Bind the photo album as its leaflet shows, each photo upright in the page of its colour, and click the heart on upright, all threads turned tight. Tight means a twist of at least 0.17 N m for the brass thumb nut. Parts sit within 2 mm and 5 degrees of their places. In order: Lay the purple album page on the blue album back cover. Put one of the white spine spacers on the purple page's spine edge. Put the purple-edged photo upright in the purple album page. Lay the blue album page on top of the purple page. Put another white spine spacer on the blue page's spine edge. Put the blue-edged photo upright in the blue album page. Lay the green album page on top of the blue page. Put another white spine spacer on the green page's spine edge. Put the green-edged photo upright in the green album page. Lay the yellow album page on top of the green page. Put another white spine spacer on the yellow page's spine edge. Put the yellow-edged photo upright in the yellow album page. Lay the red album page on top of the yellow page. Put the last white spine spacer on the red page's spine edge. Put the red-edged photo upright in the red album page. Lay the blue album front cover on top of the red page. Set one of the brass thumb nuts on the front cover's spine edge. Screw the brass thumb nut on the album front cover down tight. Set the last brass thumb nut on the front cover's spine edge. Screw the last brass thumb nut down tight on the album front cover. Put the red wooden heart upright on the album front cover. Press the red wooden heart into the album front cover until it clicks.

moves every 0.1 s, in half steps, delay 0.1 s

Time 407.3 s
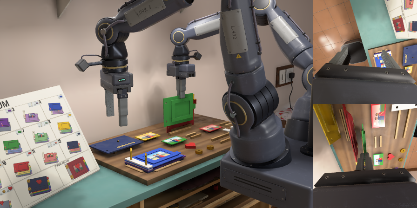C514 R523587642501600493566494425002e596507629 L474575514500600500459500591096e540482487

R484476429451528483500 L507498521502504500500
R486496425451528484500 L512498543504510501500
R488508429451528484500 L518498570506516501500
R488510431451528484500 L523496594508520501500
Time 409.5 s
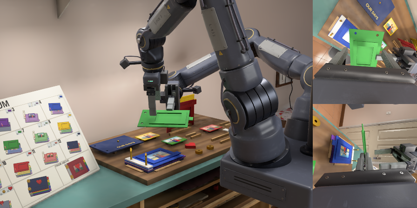C514 R511589588487525404496403476002e588538644 L499581576503597524514476596096e532482506

L502498498
hold
L502500498
hold
L502508502
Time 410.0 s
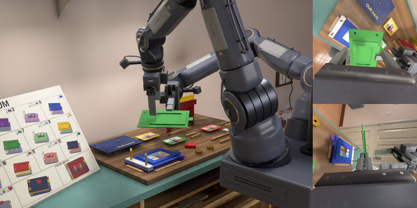C514 R511589588487525404496403476002e588538644 L499581576503597524514476596096e532482506

L501524506502500500500
L501536508
L501536508502500500500
R502498498 L503530508
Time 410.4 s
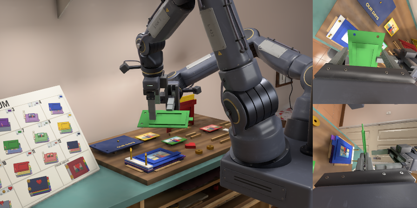C514 R510589588487525404496403476002e588538644 L498586577504597524513476596096e530483509

L503520504
L502512502
L502506502
R502498500 L504502501500500500460
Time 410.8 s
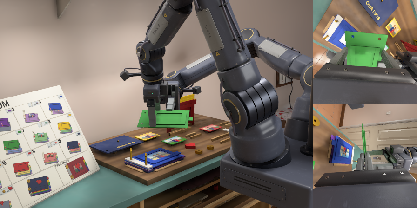C514 R510589588487525404496403476002e588538644 L499591578504597525513475596096e528484512

L504500499500500500460
R502498500498500502500 L502500500500500500460
L502500498500500500460
L502500498500500500460
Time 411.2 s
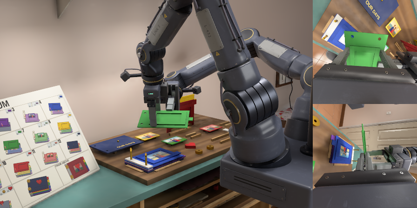C514 R510589588487525404496403476002e588538644 L499591579504597525513475596083e528484513

L502498498500500500490
L502498498500500500490
L502498500500500500490
R502498500
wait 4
R502498498500500500518
hold
hold
hold
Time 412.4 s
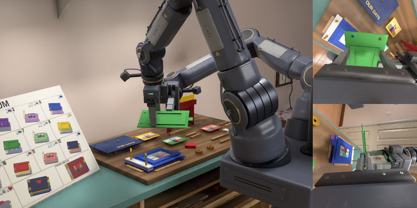C514 R510589588487524404496403476002e588538644 L499591579504597525513475596083e528484513

R502498500
hold
hold
hold
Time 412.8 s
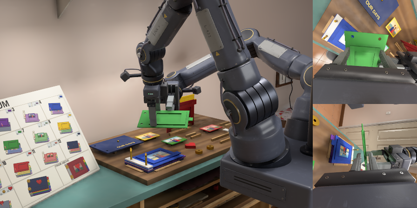C514 R510589588487524404497403476020e588538644 L499591579504597525514475596083e528484513

R503496510
R506492527
R517486552505504495500
R536482568513508488500
R564480570524516481516 L501502494500494500500
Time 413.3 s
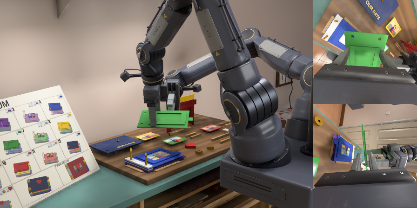C514 R512588594486526404495403475020e590537645 L499592579504597525514475596083e528484513

R593484562534522471500 L500510488498484498500
R611492555544526466500 L497516480493472495500
R614500553551528463500 L497522476491462493500
R617510555558530464500 L494528471487450494500
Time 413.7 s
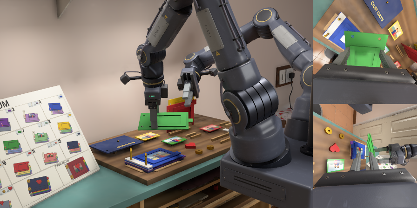C514 R529585607480549415473414457030e607516643 L498594577503597523503477597083e528484514

R612518553560526465500 L494530469485442494500
R609528556562524467500 L494530469483440494500e508504545
R603538558562522469500 L492530469483442494500e511504551
R601552561565518471500 L494528471483446496500e509506549
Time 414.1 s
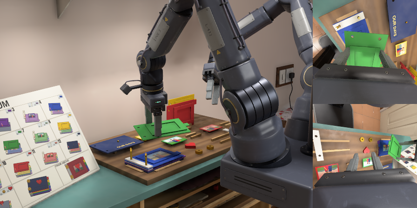C514 R552589619482584448443448436036e623495628 L497600570501599514464488592083e529484520

R597566559563514473500 L494524475484454498500
R577570544554510478500 L497518478488468500500
R550574529542506484500 L498516482490476499500
R524564513525502491500e457510508 L498510488494486499500
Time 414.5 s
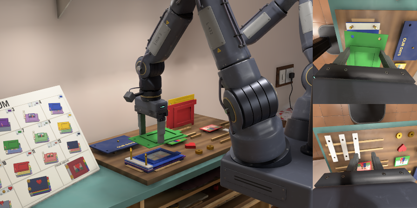C514 R572601630496599489429489430036e626488617 L495605565500600503435498576083e530485529

R509548505
R504528501
hold
hold
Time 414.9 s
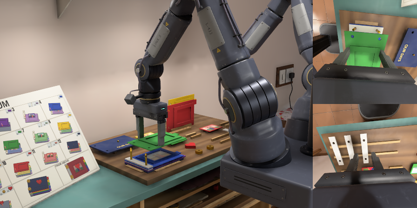C514 R575612632500600499428500430036e619490620 L495607564500600500430500572083e530486531

hold
R500502498 L500500498
R500506498 L497502496
R500510498502500500500 L497502494
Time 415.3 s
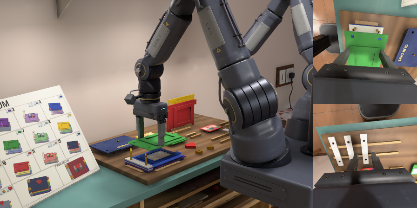C514 R575613632500600499428500430036e619490620 L495607564500600500431500572083e530486531

R502510498 L495502493
R502512498 L495502491
R502510500 L495504493
R502510500 L495504493
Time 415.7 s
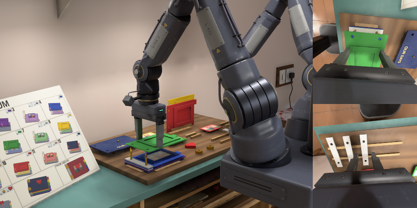C514 R575615632500600500428500430036e617491620 L493608563500600500431500572083e529487531

R500510498500500502500 L495504493
R500512498 L497504494500500502500
R502510498 L499506496
R502508500 L502508498
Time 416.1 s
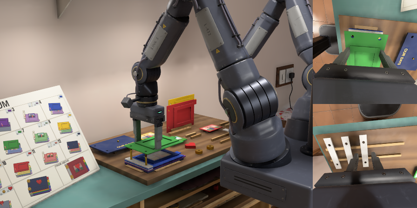C514 R575618632500600500428500430036e615492621 L492609562499600500431500572083e528487531

R500508498 L502510498
R500508498 L502510500
R502508498 L502510500
R502508500 L502510500
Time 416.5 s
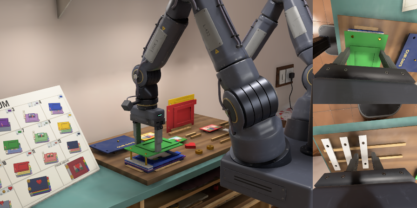C514 R575619632500600500428500430036e613493622 L492611562499600500431500572083e527488532

R502508500 L502510498
R502508500 L502510498
R502508498 L502510498
R502506498500500500464 L502510498
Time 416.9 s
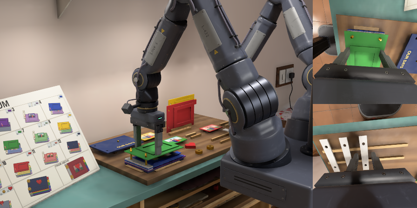C514 R575621632499600500428500430036e612494623 L492614562499600500431500572083e526489534

L500508498
L500508500
L502508500500500500500
L502510500
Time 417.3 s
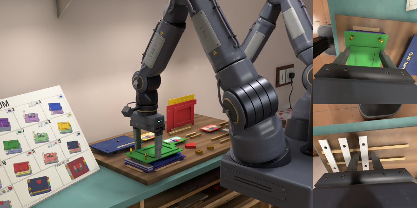C514 R575622632500600500428500430032e611494623 L492616562499600500431500572083e525490535

L502510498
L502510498
L502508498
L502506500
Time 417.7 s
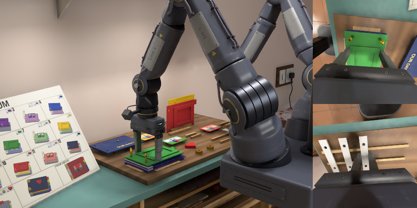C514 R575622632500600500428500430019e611494623 L492618562499600499431500572083e523491537

L500504500
hold
hold
L502498498
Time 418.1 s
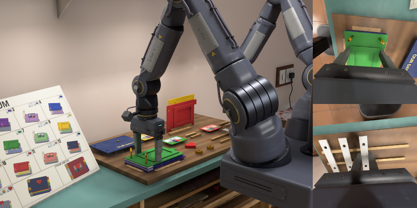C514 R575622632499600500428500430019e611494623 L492619562500600500431500572083e522492537

hold
R500490498 L502498498500500500510
R500470498
R490446489 L502488498500500500513
R476430475 L502468498
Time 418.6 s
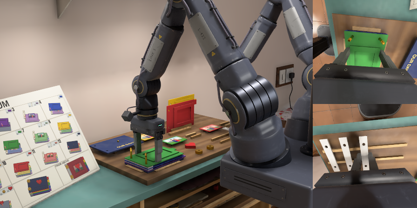C514 R574619632499600500428500430019e613493622 L492619562500600500431500572083e523492537

R453432454 L499442492
R428452431 L493416481500502500500e540462442
R408478416 L484406458500508500500
R403494410 L472412425500516500500
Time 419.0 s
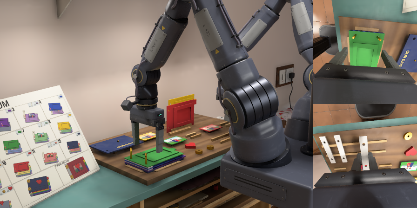C514 R565607624499600501428500430019e615488615 L492608560499600500431500572096e528487529

R401500411500498500500 L462422398500522500500
R401500409 L458428387500526500500
R403500410 L460432388500526500500
R403500412 L460432388498526500500
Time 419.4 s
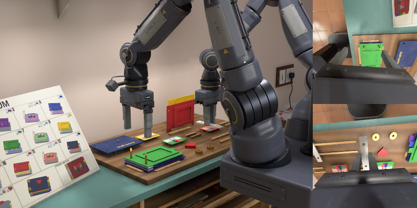C514 R544606605500600501429501430019e598491608 L484591542499600500442499581096e533482506

R405500412 L464438398498524500500
R405500412 L468448416498518500500
R405502414 L477460435500512500500
R403502414 L484472454500508500500
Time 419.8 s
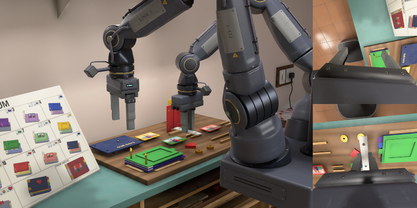C514 R523607587500600501429501430019e582498598 L476579521500600500456500590096e538482490

R407500414 L492484473498506500500
R405500414e436560446 L498490488
R412500421e443564449
R428500435
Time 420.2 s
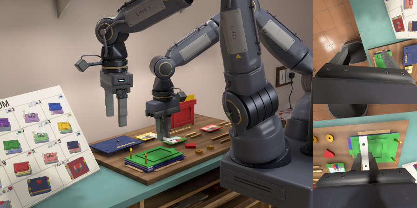C514 R503607569500600501429501430019e568509587 L474575514500600500460500592096e539482487

R447498449
R465498464 L504498499
R479498479
hold
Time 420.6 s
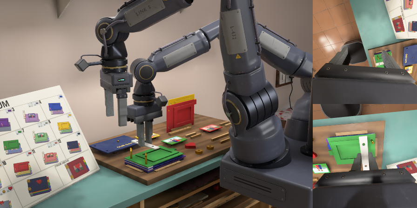C514 R490607558500600500429501430019e560519578 L474575514500600500460500592096e540482487

R500498498
hold
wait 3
R503498504 L504498501
hold
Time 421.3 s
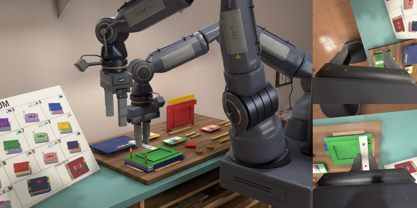C514 R489607556500600500429500430019e559520577 L474575514500600500460500592096e540482487

hold
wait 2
R499502496
R497504494
R495504493
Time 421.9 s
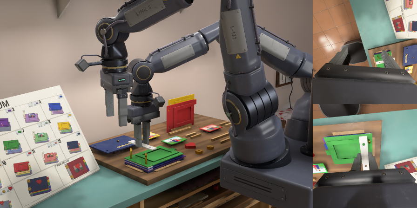C514 R488607557500600500429500430019e559521577 L474575514500600500460500592096e540482487

R495504495
R495504495
R495504495
R495504493
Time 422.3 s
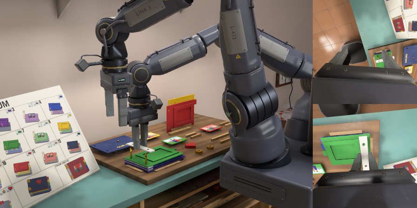C514 R487609556500600500429500430019e558523576 L474575514500600500460500592096e540482487

R497504494
R499506496
R502508500
R504510499
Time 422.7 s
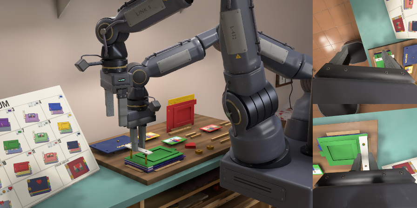C514 R486610554500600500429500430019e557525575 L474575514500600500460500592096e540482487

R504510501
R502510500
R502510500
R502510500
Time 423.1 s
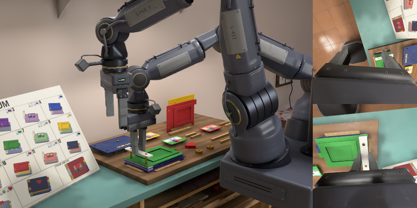C514 R486612554500600500429500430019e556526575 L474575514500600500460500592096e540482487

R502510502
R502510502
R504510499
R504510499
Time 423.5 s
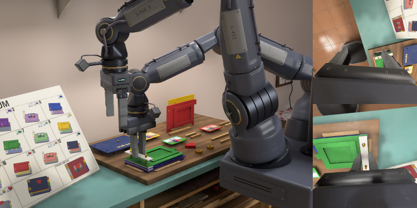C514 R485615554500600500429500430019e556527575 L474575514500600500460500592096e540482487

R502510500
R502510500
R502510500
R504510501
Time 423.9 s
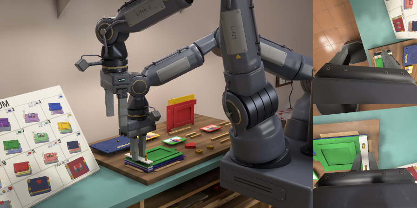C514 R485617554500600500429500430019e555528575 L474575514500600500460500592096e540482487

R502506502
R502502500
hold
hold
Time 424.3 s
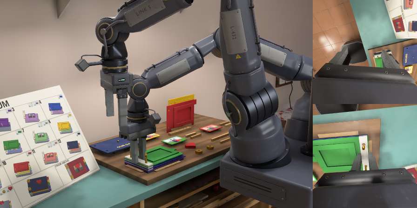C514 R485619554500600500429500430019e555529575 L474575514500600500460500592096e540482487

R504498499500500500510
R504498499500500500505
hold
hold
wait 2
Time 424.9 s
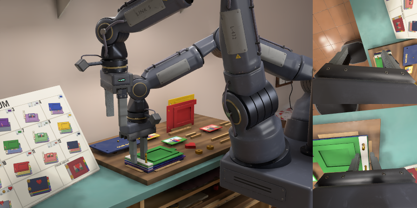C514 R486619554500600501429500430029e555529574 L474575514500600500460500592096e540482487

hold
hold
R502490500
R502470500
